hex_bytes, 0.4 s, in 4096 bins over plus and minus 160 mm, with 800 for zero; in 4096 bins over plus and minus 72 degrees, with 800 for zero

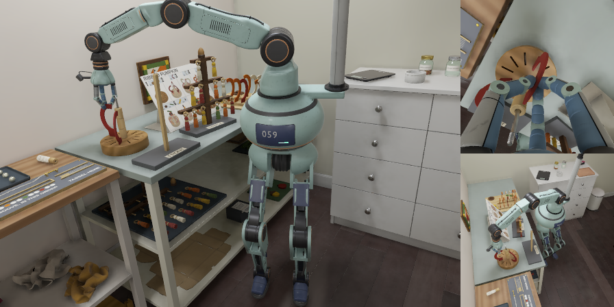R -541 345 1372, -9 100 0, 45 4 89, 1, tips 0 -11 146, 6 5 146, -6 5 146. Base. Camera 1283, -3 40 92, 100 7 0

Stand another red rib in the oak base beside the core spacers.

7F980687B800800800EEB800800800800800800800800800800800800
